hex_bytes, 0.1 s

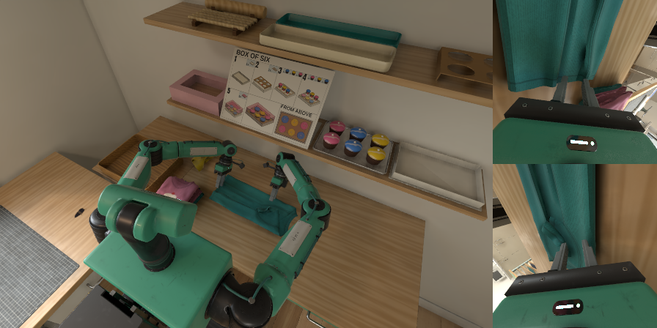R 135 1046 701, -26 83 -49, 39 55 74, 29. L -143 1054 789, -26 84 -48, -40 -54 -74, 29. Base. Camera 1091, 0 75 66, 100 0 0

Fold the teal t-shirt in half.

83A7FD7C67C27EC757B107FE8397D886D81D74EAFB800800800
